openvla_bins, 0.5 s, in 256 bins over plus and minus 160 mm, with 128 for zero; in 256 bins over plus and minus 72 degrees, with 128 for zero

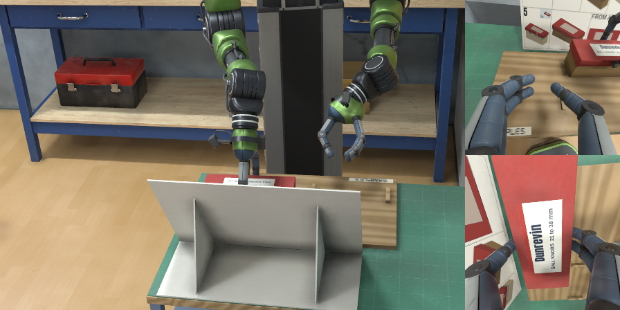R 36 71 1806, 6 86 51, 16 -51 85, 81, tips 0 -48 145, 12 50 147, -12 50 147. L 259 -5 1865, -19 90 -38, -96 -9 27, 25, tips 0 22 145, 12 -20 147, -12 -21 147. Base. Camera 1074, -7 -86 -50

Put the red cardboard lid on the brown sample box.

128 134 130 128 127 127 134 128 128 128 128 128 128 128 128 128 128 128 128 128 128 128 51 128 128 128 128 128 128 128 128 128 128 128 128
